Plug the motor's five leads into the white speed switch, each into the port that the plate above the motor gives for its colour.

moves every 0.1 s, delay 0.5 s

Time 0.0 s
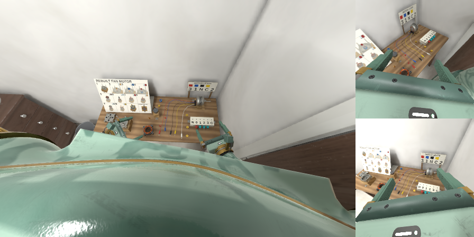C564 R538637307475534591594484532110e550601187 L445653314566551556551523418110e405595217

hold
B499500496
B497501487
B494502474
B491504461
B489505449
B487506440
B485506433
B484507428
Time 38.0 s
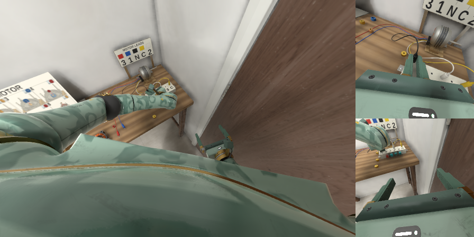C564 R537636302475534591594484531110e549599182 L453650373433541562568500574010e440588305

L500504499
L500505499
L501505499
L501505500
L500506500
L499506500
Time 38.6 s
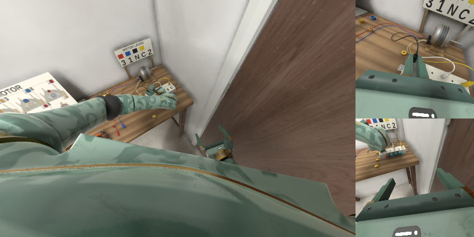C564 R537636302475534591594484532110e549599182 L453651372433541561567500574010e440588305

L499506500
hold
hold
L500507500
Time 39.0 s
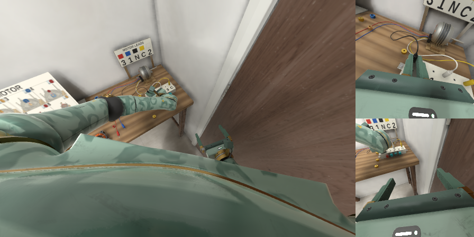C564 R537636302475534591594484532110e549599182 L453653373433541561567500574010e442589304

L499511500
L500512499
L500513499
L500513499
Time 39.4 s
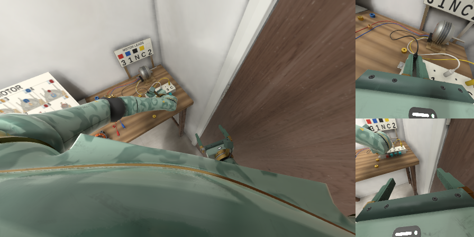C564 R537636302475534591594484531110e548599183 L453654373433541562567500574010e443589304

L499514499
hold
hold
L500507499
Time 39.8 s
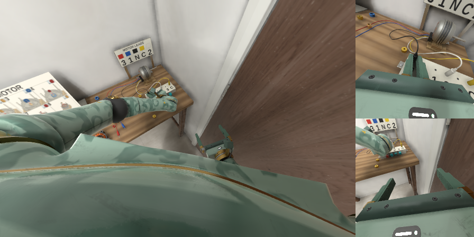C564 R537636302475534591594484531110e548599183 L453656373432539562567500574010e446590304

L500502499
L500500499
L500498500
L500497500
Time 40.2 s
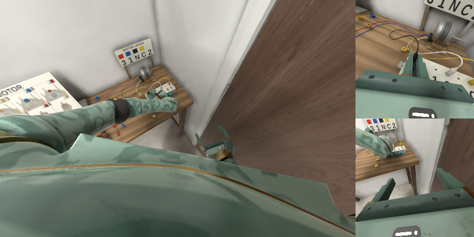C564 R537637302475534591594484531110e548599183 L453656373432538563567500574011e447590304

hold
hold
hold
L500498499501500501512
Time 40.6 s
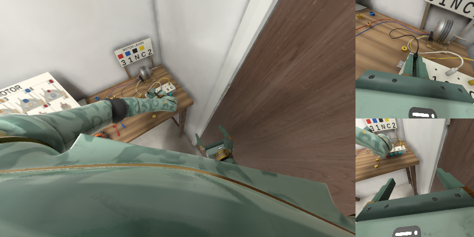C564 R537636302475534591594484532110e549598182 L453656372433541562567500574010e444589303

L500499499
L500500499
L501501498
L503497495499500499500
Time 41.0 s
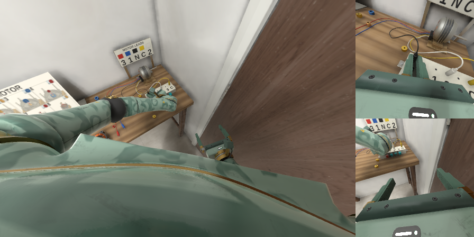C564 R537636302475534591594484532110e549598182 L453656372433542561567500574010e444589303

L506493490497500497500
L504489483492501493500e470495503
L500486477489501490500e458493503
L493487476487501488500e455492499
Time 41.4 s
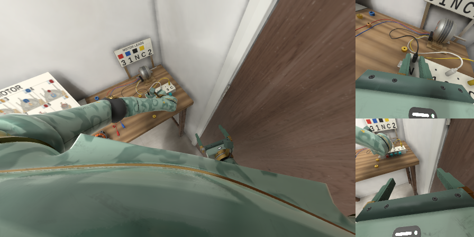C564 R537636302475534591594484531110e549599182 L453656372433541562567500574022e444590303

L489490477487501488500e456491496
L486492478487501488500
L484495479486501488500
L483496481486501487500
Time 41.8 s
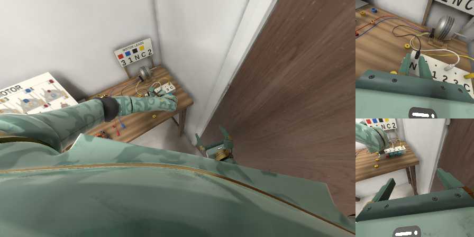C564 R537636302475534591594484532110e549599182 L455651365438553558568501573022e432588304

L482497481486501487500
L482498481486501488500
L482498482486501488500
L482499484486501487500
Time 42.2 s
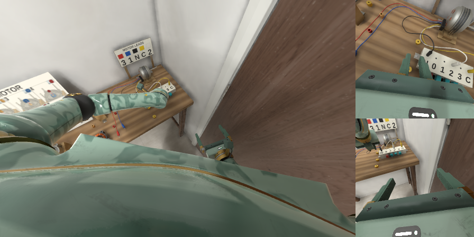C564 R537636302475534591594484532110e549599182 L449648356451574546571502571022e414583302

L482500484486501487500
L481500484486502488500
L481501483487502488500
L481502484487501488500
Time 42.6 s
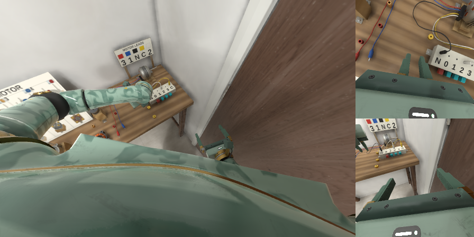C564 R537636302475534591594484532110e549599182 L441647348467589531572503569022e399576298

L481502484486501488500
L480503484486501487500
L480504484487501487500
L480505483487502488500
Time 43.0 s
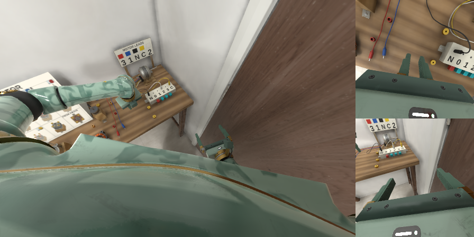C564 R537636302475534591594484532110e549599182 L434647341485598512575503566022e388569293

L480507483487502488500
L481510483487501488500
L483513483487501488500
L489516485490501491500
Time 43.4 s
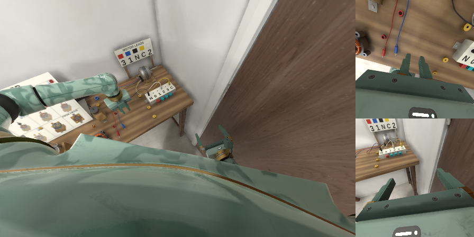C564 R537636302475534591594484532110e549599182 L425648334504600492576502565022e381564287

L494517489494501495500
L498511494497501498500
hold
L500500499500500500500
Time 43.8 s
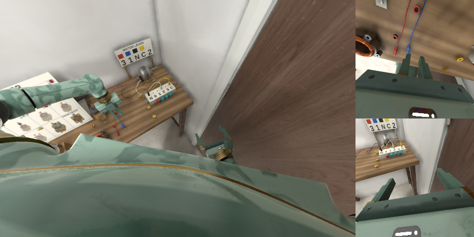C564 R537636302475534591594484532110e549599182 L417653327522594473578500563022e380564285

hold
L501501499
L504509496500499500500
L507518493
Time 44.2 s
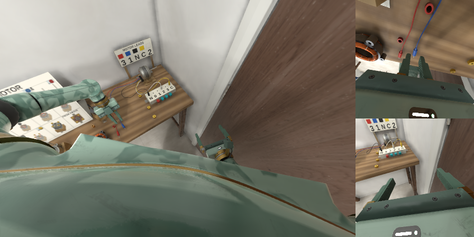C564 R537636302475534591594484532110e549599182 L415657324526591467579500562022e381567285

L507519493500499500500
L505514494
L503509496
L501505498
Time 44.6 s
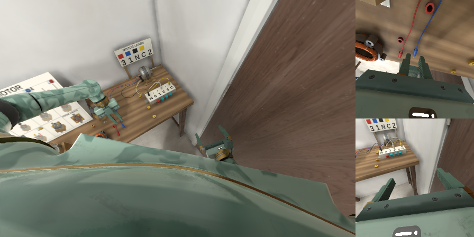C564 R537636302475534591594484531110e549599182 L416659323527591467578500562022e382568285

hold
hold
L500500500500500500478
hold
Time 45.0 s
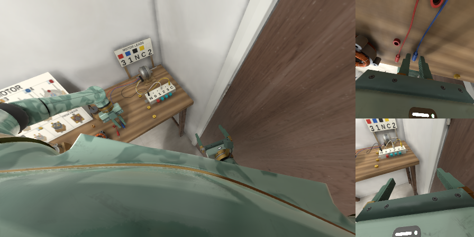C564 R537636302475534591594484532110e549599182 L418666320527591467578500563022e384572285

hold
hold
hold
hold
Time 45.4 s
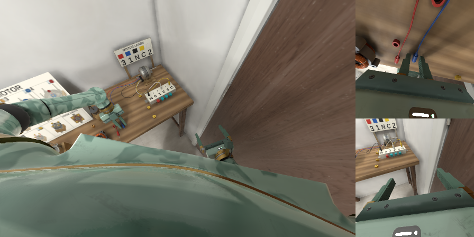C564 R537636302475534591594484531110e549599182 L418666320527591467578500563018e384572285

L499493502
L498485506501500501500
L499479510504500504500
L501476513508500506500
L504474517512501508500
L507472521514501510500
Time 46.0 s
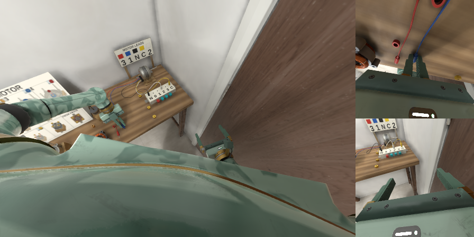C564 R537636302475534591594484532110e549599182 L418665321527591467578500563010e384571285

L511474523514501511500
L513478523514501510500
L514481523515501510500
L515483523515501511500
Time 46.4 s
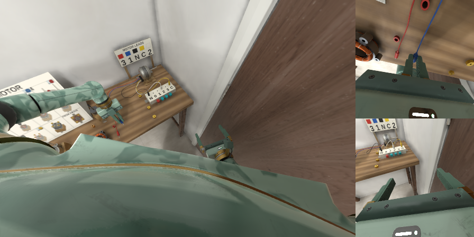C564 R537636302475534591594484531110e549599182 L418655326519596478578499563010e379565284

L517485522515501511500
L517486522515501511500
L518488523515501511500
L519489523515501511500
